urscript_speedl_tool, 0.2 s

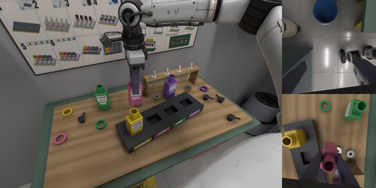R -26 330 412, -1 100 2, -21 -2 98, 39. L -400 408 -122, 0 100 0, 85 0 53, 128. Base. Head -32 42. Camera 506, 0 67 75, 100 0 0

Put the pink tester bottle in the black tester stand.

speedl(in_tool([-0.122, -0.172, -0.027, 0.03, 0.01, -0.50]), a=5) # right
rq_move(207) # right
speedl(in_tool([0.000, 0.000, 0.000, 0.00, 0.00, 0.00]), a=5) # left
rq_move(0) # left
set_base([0.000, 0.000, 0.00])
set_head([0.00, 0.00])
